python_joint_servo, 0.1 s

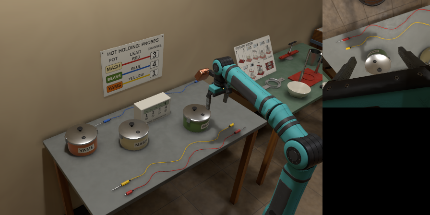R joints 8 -6 92 0 94 -8, 590 -73 271, 0 0 -100, 0 100 0, 110. Base. Camera -339 962 1234, 65 -47 -59, -56 -82 4
arm.servo_j([0.136, -0.098, 1.604, -0.001, 1.633, -0.137])
arm.gripper.move(0.110)
base.move(0.000, 0.000, 0.000)

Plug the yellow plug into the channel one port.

arm.servo_j([0.136, -0.099, 1.604, -0.001, 1.633, -0.137])
base.move(0.038, -0.028, 0.000)
